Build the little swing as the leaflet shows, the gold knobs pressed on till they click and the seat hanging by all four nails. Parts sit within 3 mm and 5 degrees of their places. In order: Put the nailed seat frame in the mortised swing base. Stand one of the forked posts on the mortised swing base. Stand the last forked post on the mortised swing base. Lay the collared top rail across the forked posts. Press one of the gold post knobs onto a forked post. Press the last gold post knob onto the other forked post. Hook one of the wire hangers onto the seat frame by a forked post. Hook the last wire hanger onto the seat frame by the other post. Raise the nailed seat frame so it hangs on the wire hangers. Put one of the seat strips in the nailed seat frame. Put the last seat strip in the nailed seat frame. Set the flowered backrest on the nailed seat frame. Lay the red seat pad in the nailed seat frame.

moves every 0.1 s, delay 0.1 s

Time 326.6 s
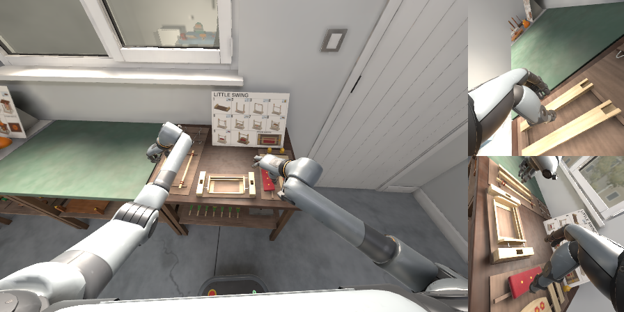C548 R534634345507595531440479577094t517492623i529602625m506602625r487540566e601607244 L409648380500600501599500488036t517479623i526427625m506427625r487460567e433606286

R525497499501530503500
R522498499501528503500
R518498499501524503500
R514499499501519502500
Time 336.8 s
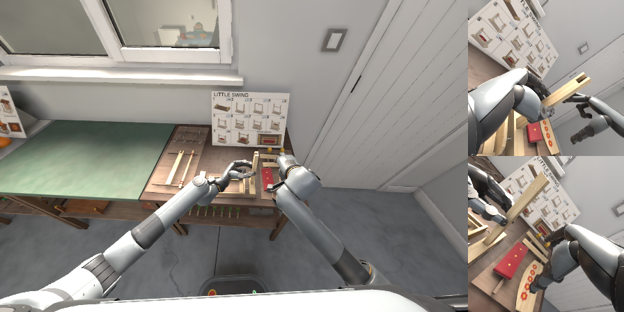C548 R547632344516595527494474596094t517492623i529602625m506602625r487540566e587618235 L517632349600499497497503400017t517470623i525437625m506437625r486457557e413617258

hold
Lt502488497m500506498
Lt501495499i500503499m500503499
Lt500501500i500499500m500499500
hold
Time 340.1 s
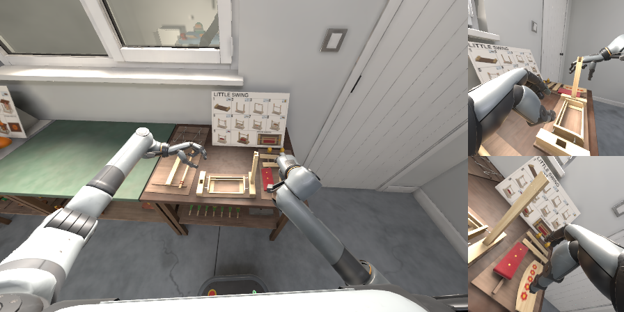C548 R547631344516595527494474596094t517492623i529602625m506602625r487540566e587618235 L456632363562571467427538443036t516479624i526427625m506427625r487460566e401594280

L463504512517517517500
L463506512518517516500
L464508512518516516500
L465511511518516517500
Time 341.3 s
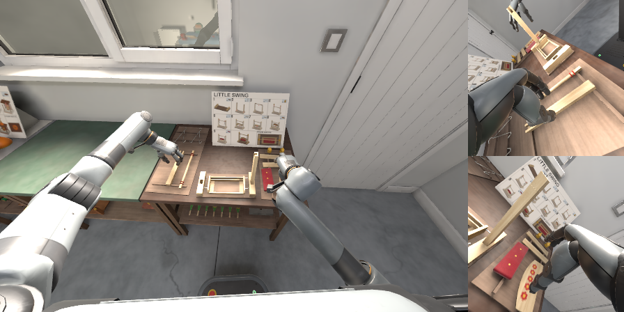C548 R548632344516595527494474596094t517492623i529602625m506602625r487540566e587618235 L423648375500600507401499511036t516479624i526427625m506427625r487460566e405583292

L501504501
hold
hold
L500507501501500500500
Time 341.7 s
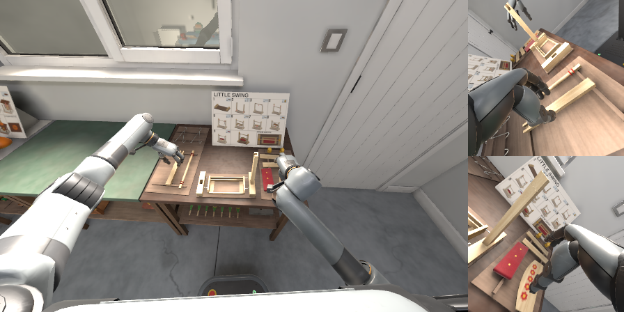C548 R548632344516595527494474596094t517492623i529602625m506602625r487540566e587618235 L423649375500600507401499511036t516479624i526427625m506427625r487460566e406583292

L499515502
L500517502
L500515501
L500511501
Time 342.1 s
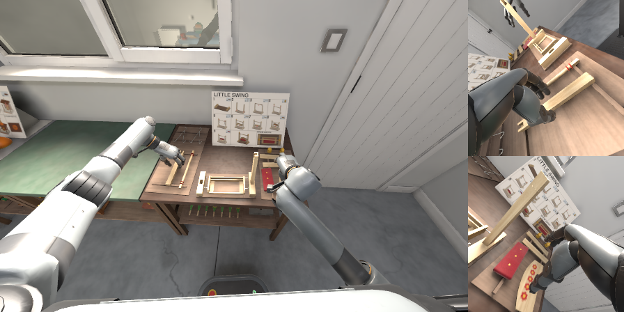C548 R547632344516595527494474596094t517492623i529602625m506602625r487540566e587618235 L423655376500600507401499511036t516479624i526427625m506427625r487460566e410583295

L500508501
L500504500
hold
hold
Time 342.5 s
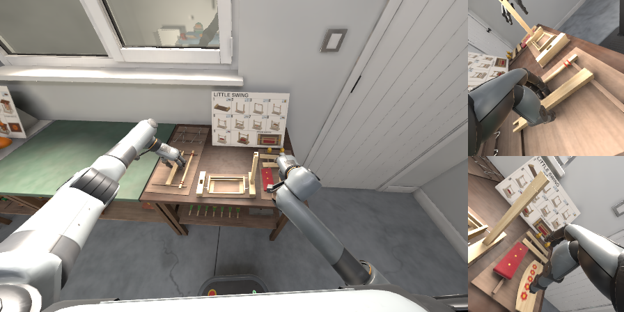C548 R547632344516595527494474596094t517492623i529602625m506602625r487540566e587618235 L423657376499600507401499511036t516479624i526427625m506427625r487460566e412583296

hold
L500500500t500497500i500503500m500503500
Lt500495500i499505500m500506500
Li500505500
Lt500496500i499505500m500506500
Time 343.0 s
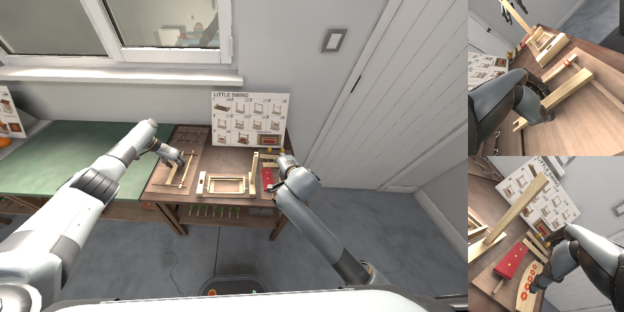C548 R547632344516595527494474596094t517492623i529602625m506602625r487540566e587618235 L423657376499600507401499511028t516476624i526431625m506431625r487460566e413583296

Lt500496500i499505500m500506500
Lt500496500i499506500m500506500
Lt500496500i499506500m500506500
Lt500499499i500501499m500502499
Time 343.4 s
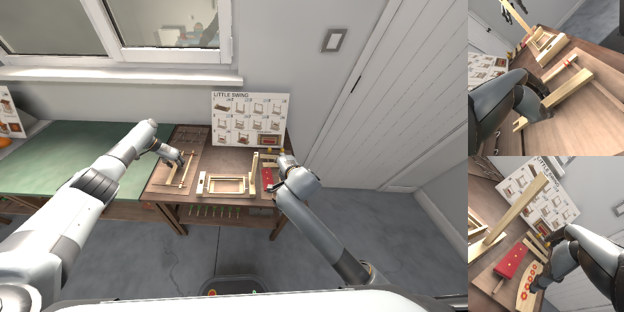C548 R548632344516595527494474596094t517492623i529602625m506602625r487540566e587618235 L423657376499600507401499511019t516473624i525437625m506437625r487460566e413583296

Lt501493498i500503499m500503498r500500499
Lt502486496i500505498m500505497r500500497
Lt502483496i499507498m500507497
Lr500500497
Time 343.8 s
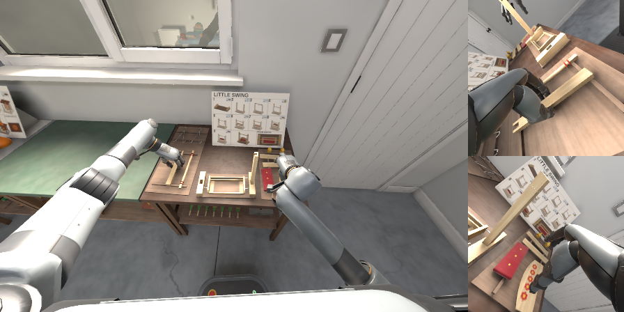C548 R548632344516595527494474596094t517492623i529602625m506602625r487540566e587618235 L423657376499600507401499511017t517471623i525437625m506438625r487460564e413583296

L500498500i499508498m500508497r500500497
L500489500r500500497
L500480500501499501500r500500497
L502479498504496504500
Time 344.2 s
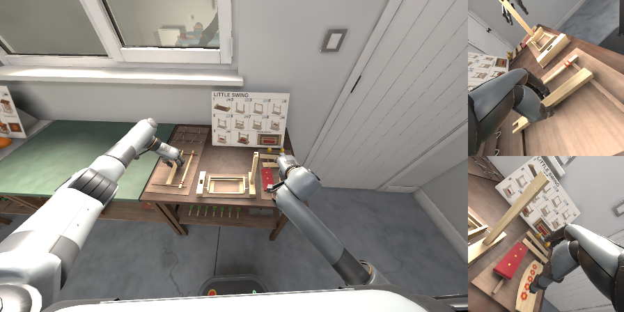C548 R547632344516595527494474596094t517492623i529602625m506602625r487540566e587618235 L423654376499600508401498511017t517471623i525437625m506438625r487460561e408584293

L505483495507493507500r500499497
L507485493509491508500e465505468
L510483492511489509500
L516480489513487512500r500499499
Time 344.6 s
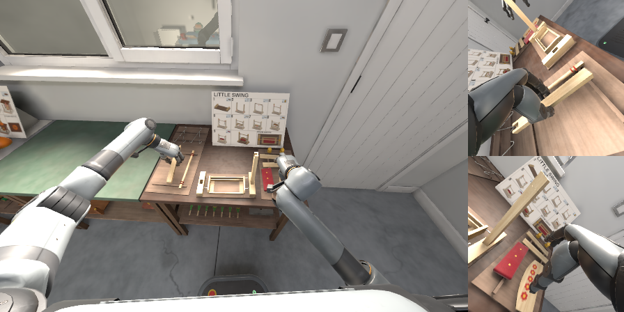C548 R548632344516595527494474596094t517492623i529602625m506602625r487540566e587618235 L425647375487597518401487498017t517471623i525437625m506438625r487459558e393586280

L522476485515485514500
L526474483516484515500
L528474482517484515500e494507483
L529476483518483515500
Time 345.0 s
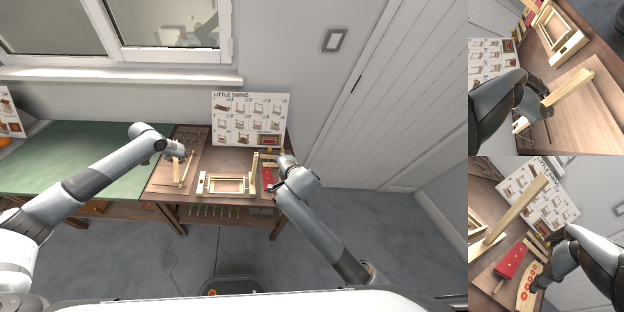C548 R548632344516595527494474596094t517492623i529602625m506602625r487540566e587618235 L433636369462586534409471471017t517471623i525437625m506438625r487458557e386586270

L527478485518482516500
L525479487518482516500
L524481488518483516500
L523483489518483517500
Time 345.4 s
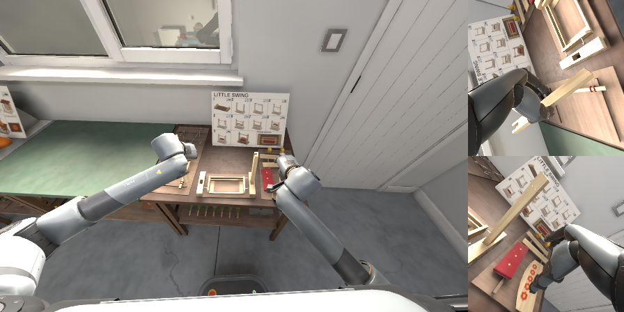C548 R548632344516595527494474596094t517492623i529602625m506602625r487540566e587618235 L444626362435564541428465441017t517471623i525437625m506438625r487458557e392594271

L521486491518482517500
L520490492517482517500
L520493492517482517500
L521497491517482517500
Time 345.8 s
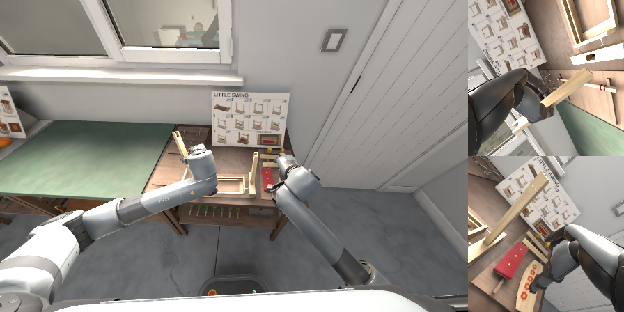C548 R547632344516595527494474596094t517492623i529602625m506602625r487540566e587618235 L452620357413536535454471416017t517471623i525437625m506438625r487458557e407600280

L521501491517482517500
L519506491517483517500e549518505
L516509492517484515500e549523495
L510512494513486513500e541518492
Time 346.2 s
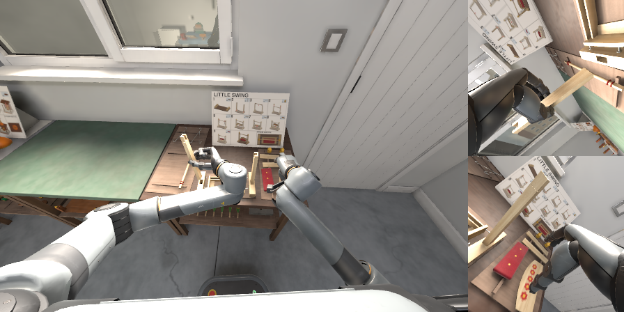C548 R547632344516595527494474596094t517492623i529602625m506602625r487540566e587618235 L460620352401506515484488402017t517471623i525437625m506438625r487458557e428607282

L505512498509490509500e530512492
L502513499505496505500e517507493
L500512499502499502500t500485495i499508497m500507497r500499499
L499507500
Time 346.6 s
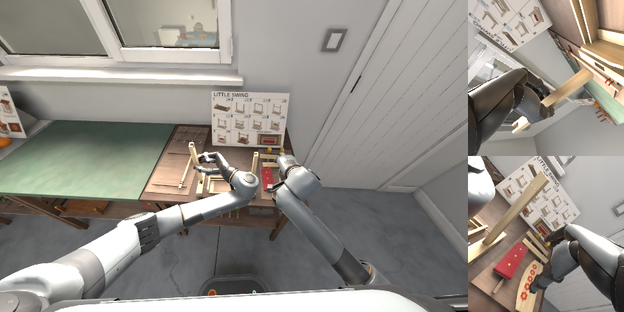C548 R547632344516595527494474596094t517492623i529602625m506602625r487540566e587618235 L463624351400494503497500400017t517471623i525437625m506438625r487458557e437611280

hold
L500500500
hold
hold
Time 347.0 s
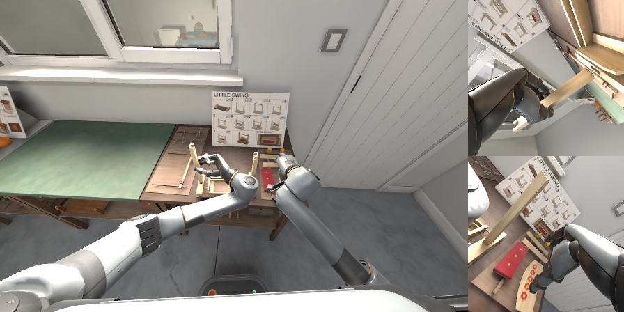C548 R547632344516595527494474596094t517492623i529602625m506602625r487540566e587618235 L462626351400494503497500400017t515471623i525438624m506438625r486457556e437611280

L500502500
L500504500501501501500t502485496
L500504499
L499503499501501501500
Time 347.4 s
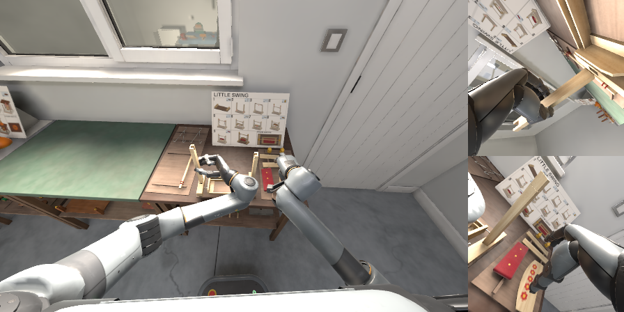C548 R547632344516595527494474596094t517492623i529602625m506602625r487540566e587618235 L462627351400493504496501400017t516471623i525438624m506438625r486457556e437611279

hold
hold
hold
L499501500
L499504500501501500500
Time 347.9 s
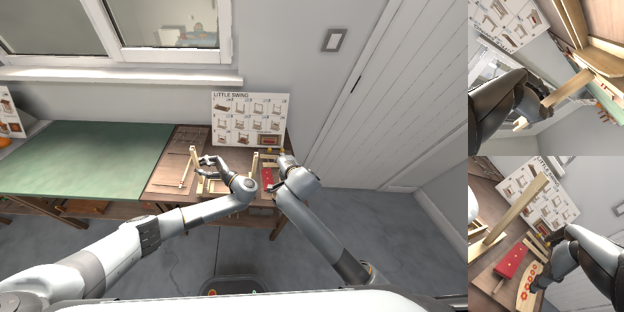C548 R547632344516595527494474596094t517492623i529602625m506602625r487540566e587618235 L462627351400493505495502400017t516471623i525438624m506438625r486457556e436611279

L498505500
L499505500
L500506500
L500506500
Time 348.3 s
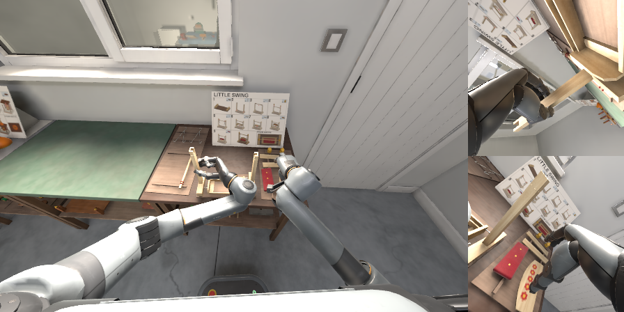C548 R548632344516595527494474596094t517492623i529602625m506602625r487540566e587618235 L462630351400492506494502400017t516471623i525438624m506438625r486457556e437612278

L500505500t503485496
L500505499
L500506499
L500506500
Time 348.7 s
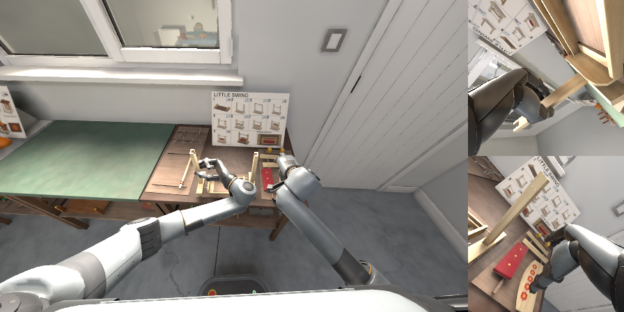C548 R548632344516595527494474596094t517492623i529602625m506602625r487540566e587618235 L462632351400492506494502400017t516471623i525438624m506438625r486457556e437612278

L500506500
L500505500
L500504500
L500503500
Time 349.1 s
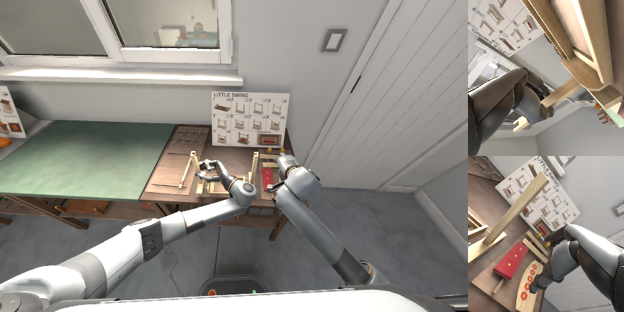C548 R547632344516595527494474596094t517492623i529602625m506602625r487540566e587618235 L462635351400492506494502400017t516471623i525438624m506438625r486457556e438613277

L500503500
L500500500
hold
hold
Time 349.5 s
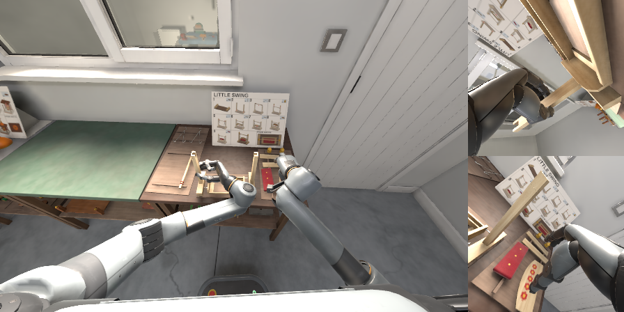C548 R547632344516595527494474596094t517492623i529602625m506602625r487540566e587618235 L462635351400492506494502400017t516471623i525438624m506438625r486457556e438613277

hold
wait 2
L499500500500500501500t502491498i500504499m500504499
Lt500499500i500501500m500501500
L500500500t500501500i500499500m500499500
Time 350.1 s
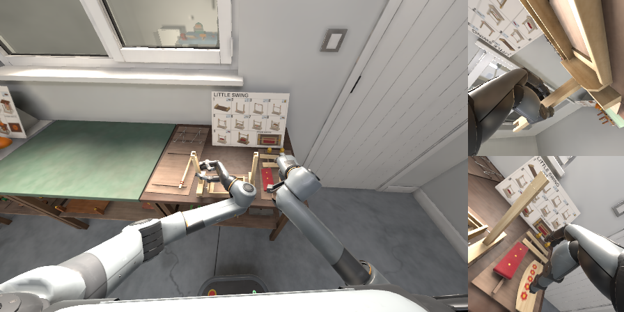C548 R547632344516595527494474596094t517492623i529602625m506602625r487540566e587618235 L462635351401492506494502400018t516472623i525437625m506437625r486457556e438613277

Lt500501500i500498500m500498500
Lt500502500i500498500m500498500
Lt500502500i500497500m500497500
Lt500507500i501492500m500492500r500501503
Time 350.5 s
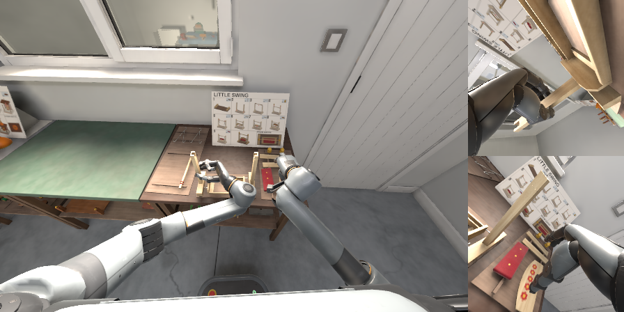C548 R547632344516595527494474596094t517492623i529602625m506602625r487540566e587618235 L462635351401492506494502400022t516474623i525435625m506435625r486457556e438613277

Lt501505500m500492499r500501505
Lr500500506
Li500498500r500501505
Lr500501505
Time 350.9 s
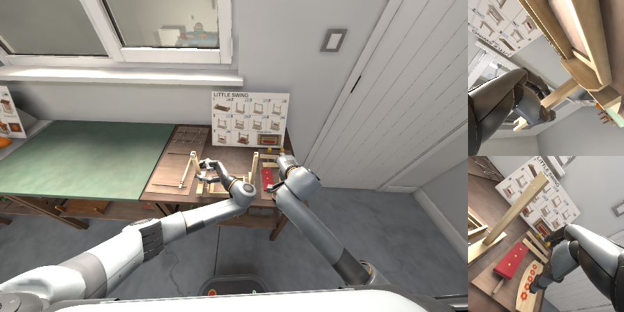C548 R547632344516595527494474596094t517492623i529602625m506602625r487540566e587618235 L462635351401492506494502400035t517479623i526428625m506427624r487458562e438613277

hold
Lr500501503
hold
hold
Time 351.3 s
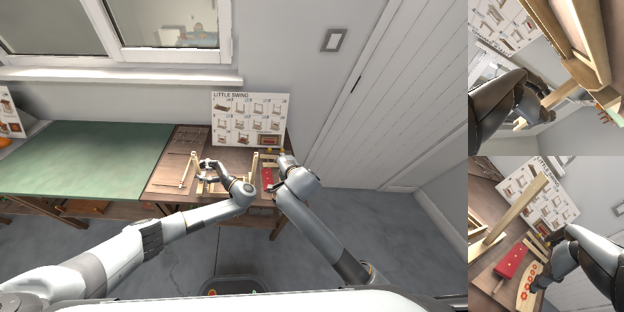C548 R547632344516595527494474596094t517492623i529602625m506602625r487540566e587618235 L462635351401492506494502400036t517479623i526427625m506427624r487460567e438613277

hold
L505499500
L515498500
L523498502498502498500
L526498508494506494500
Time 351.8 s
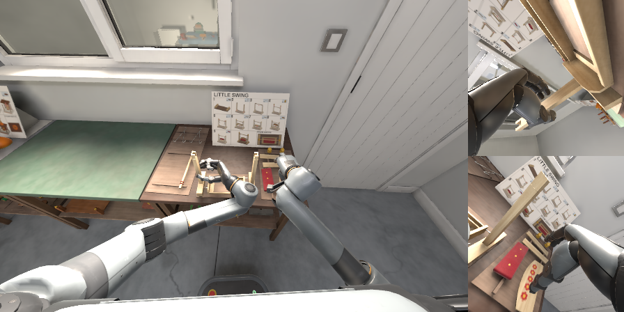C548 R548632344516595527494474596094t517492623i529602625m506602625r487540566e587618235 L466634351401492506494502400036t517479623i526427625m506427624r487460567e443612278

L522497515490510490500
L512497520486514486500
L504496523483516484500
L499495523482517484500
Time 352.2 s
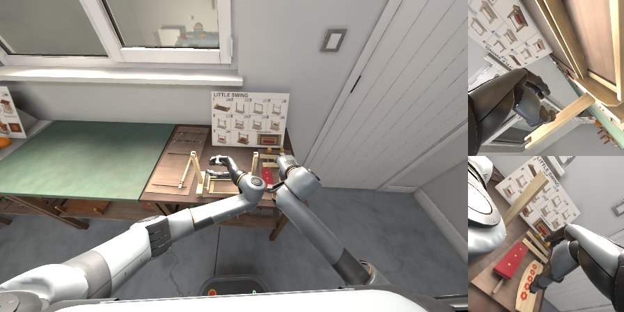C548 R547632344516595527494474596094t517492623i529602625m506602625r487540566e586618235 L474634358403510522476486404036t517479623i526427625m506427624r487460567e439612279

L497493522482518483500
L496492521483517483500
L494490520483517483500e475494502
L492489518483517483500
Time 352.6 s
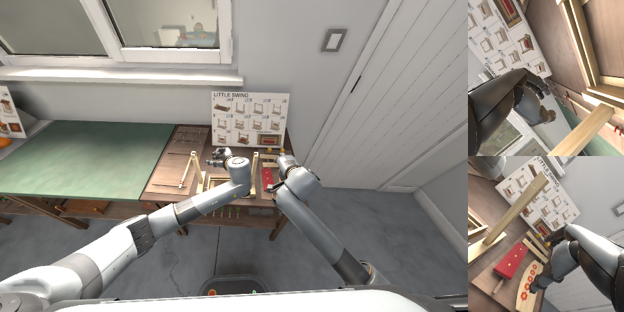C548 R547632344516595527494474596094t517492623i529602625m506602625r487540566e587618235 L474632369417541539448471420036t517479623i526427625m506427624r487460567e428610279

L490488517482517483500
L488488515482517483500
L487487513483517483500
L484487511482517483500
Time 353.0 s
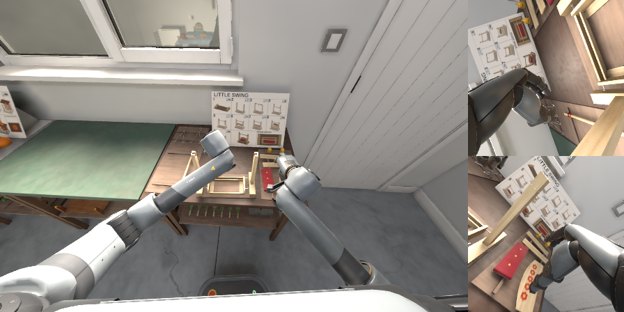C548 R547632344516595527494474596094t517492623i529602625m506602625r487540566e587618235 L470627376442570542422468446036t517479623i526427625m506427624r487460567e420606281

L480488509482517483500
L476489507482517483500
L471493504481517483500
L466496501481517484500
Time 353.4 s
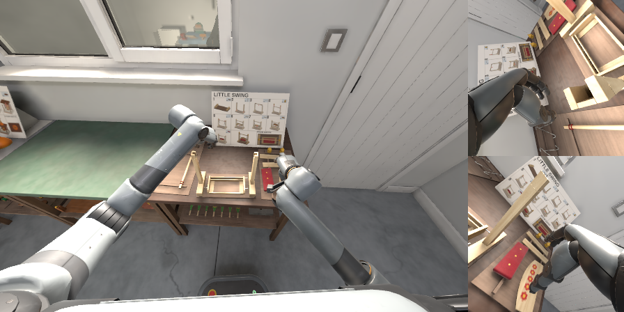C548 R547632344516595527494474596094t517492623i529602625m506602625r487540566e587618235 L462623380471590532405478476036t517479623i526427625m506427624r487460567e415599286

L461505497482517484500
L455518493483516484500
L457531491485513486500
L467541492489509490500
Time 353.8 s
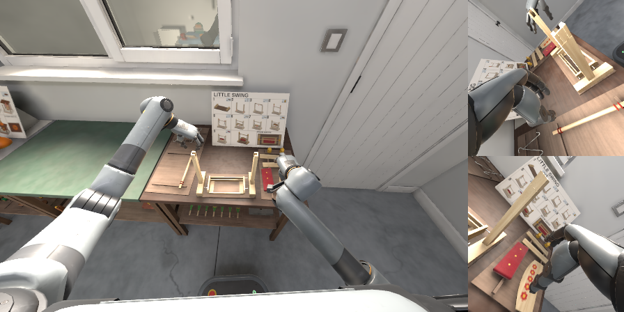C548 R547632344516595527494474596094t517492623i529602625m506602625r487540566e587618235 L445628378498599510400498504036t517479623i526427625m506427624r487460567e412591291

L480543494494506495500
L491536496497503498500
L498527498
L501521499
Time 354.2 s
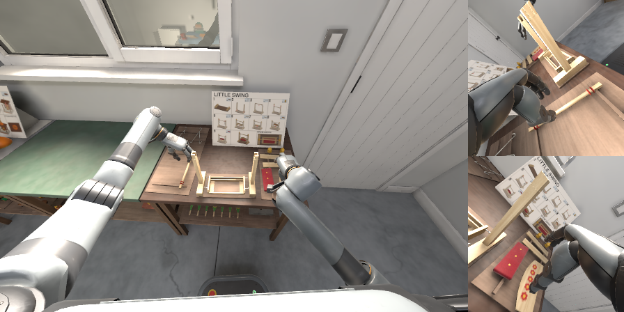C548 R547632344516595527494474596094t517492623i529602625m506602625r487540566e587618235 L437645375507600501401507511036t517479623i526427625m506427624r487460567e416590294

L500514500
hold
hold
L500500500
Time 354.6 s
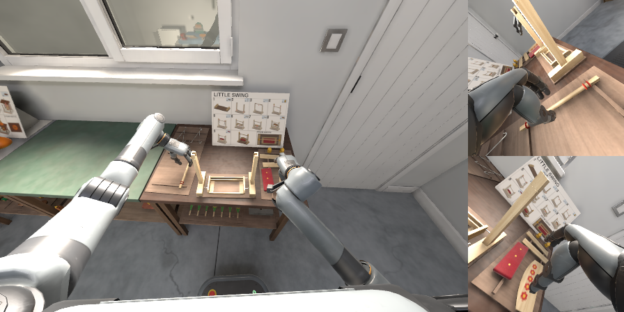C548 R548632344516595527494474596094t517492623i529602625m506602625r487540566e587618235 L437650375506600501401506511036t517479623i526427625m506427624r487460567e417590294

hold
hold
L501507500t500498500i500503500m500502500
L501514500500500499500t500495500i500505500m500504500
L501516500i500505500m500504500
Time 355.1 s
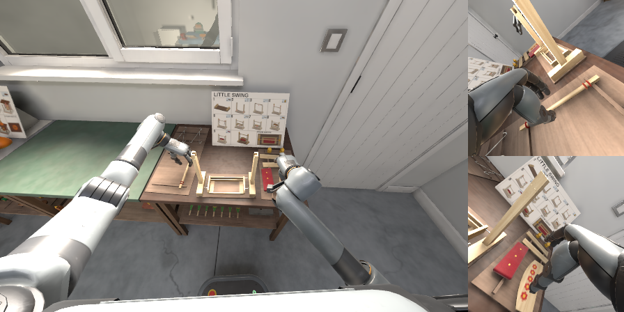C548 R548632344516595527494474596094t517492623i529602625m506602625r487540566e587618235 L438652375506600501401506511034t517478623i526429625m506428624r487460567e419589296

L501514500t500496500m500504500
L501511500i500502500m500501500
L501508500m500501500
Lt500497500i500502500m500501500
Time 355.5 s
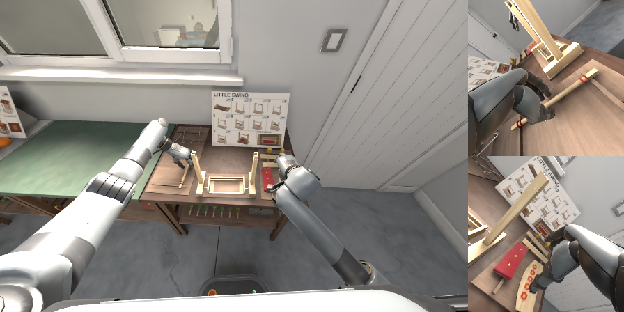C548 R548632344516595527494474596094t517492623i529602625m506602625r487540566e587618235 L438658375507600501401507511025t517474623i525433625m506431624r487460567e422587298

L500501500t501492498i500504499m500504499r500500498
Lt500501500i500499500m500501500r500499500
Lr500500501
Lt499501501i500502500m500501501r500500501
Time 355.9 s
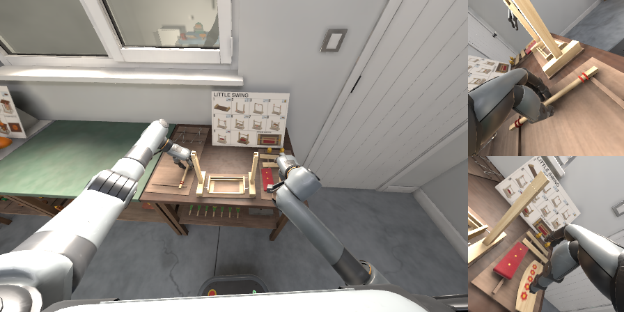C548 R548632344516595527494474596094t517492623i529602625m506602625r487540566e587618235 L438658375507600501401506511020t517471623i525434624m506434624r487459566e423587298

Lt500497500i500505500m500504500
Lt500495500
Lt500496500i500504500m500505500
Lt500496500i500505500m500504500
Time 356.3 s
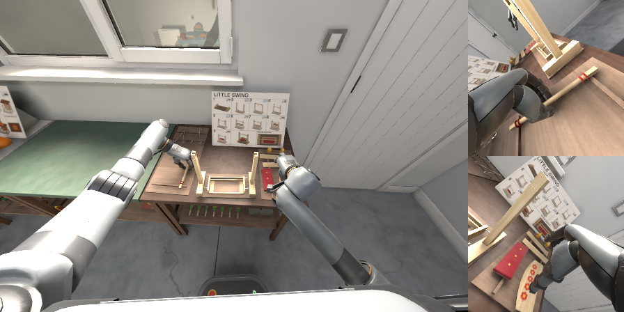C548 R547632344516595527494474596094t517492623i529602625m506602625r487540566e587618235 L438658375507600501401506511015t517469623i525438625m506437624r487460567e422587298

Lt500496500i500505500m500504500
Lt500496500i500505500m500505500
Lt500501500i500499500
Lt500498499i500502499m500500499
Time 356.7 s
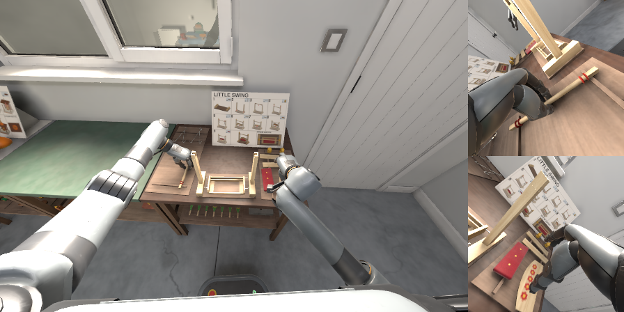C548 R547632344516595527494474596094t517492623i529602625m506602625r487540566e587618235 L438658375507600501401507511009t517467624i525441625m506442625r487460567e422587298

Lt501492497i500505498m500501498r500500499
Lt501487496i499507498m500503498r500500497
Lt501487496i499507498m500505498
Lr500500497
Li499508497m500505498r500500497
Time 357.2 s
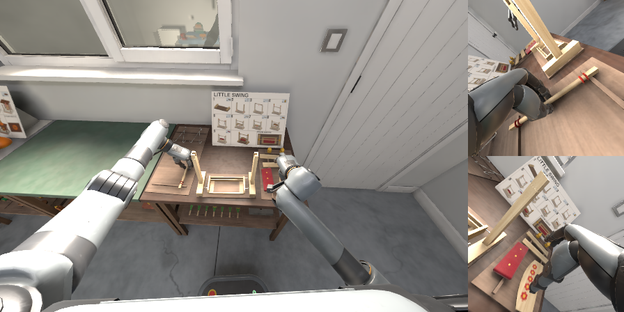C548 R548632344516595527494474596094t517492623i529602625m506602625r487540566e587618235 L438658375507600501401506511006t516465623i524442625m506442624r487460564e422587298

Lr500500497
Lr500500497
L500498500
L500496500r500499497
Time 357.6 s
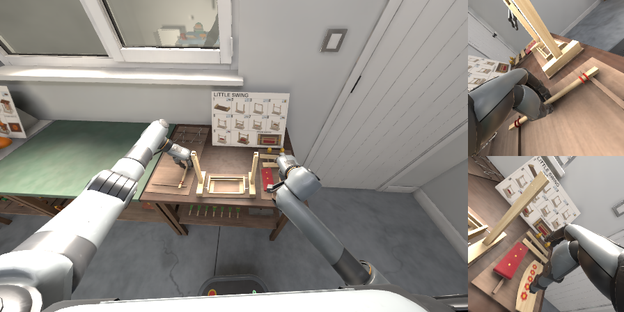C548 R548632344516595527494474596094t517492623i529602625m506602625r487540566e587618235 L438658375507600501401506511006t516465623i524443625m506442624r487460560e422587298

L500493500
L500491500
L499488500t502488497r500499498
L500486500500499500500
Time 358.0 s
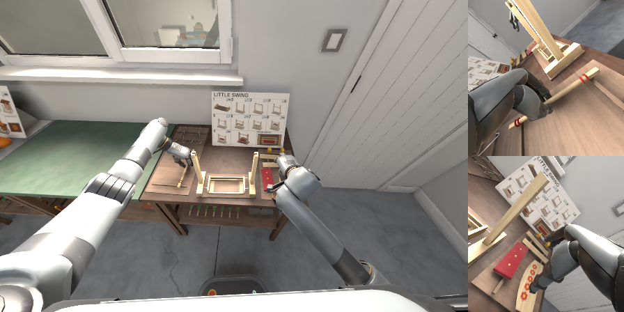C548 R548632344516595527494474596094t517492623i529602625m506602625r487540566e587618235 L438655375507600502401506511006t516465623i524443625m506442624r487459558e420589296

L501481502500495500500
L502476505501489499500
L507469512502482499500
L513462518502477499500
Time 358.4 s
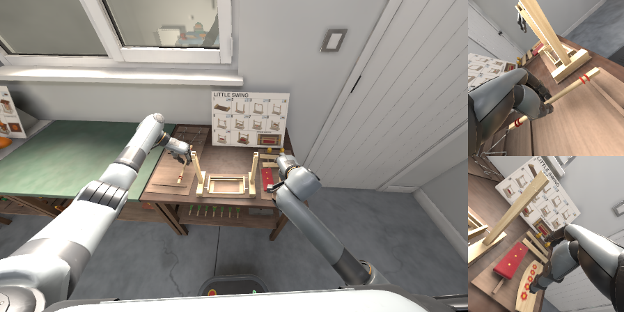C548 R547632344516595527494474596094t517492623i529602625m506602625r487540566e587618235 L439646377507600504400507499006t516465623i524443625m506442624r486458556e414593290

L520457519503474499500
L527455515503472499500
L532454505503471499500
L534454496503471498500
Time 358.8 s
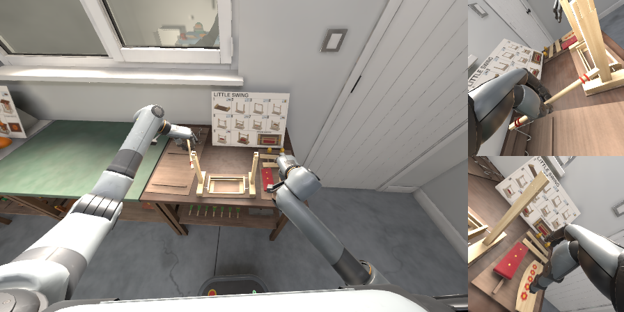C548 R548632344516595527494474596094t517492623i529602625m506602625r487540566e587618235 L449627384506599511408510461006t516465623i524443625m506442624r486458556e413599285

L536457486503472498500
L537460479503472499500
L537464472503472499500
L537467468503472499500e521517490
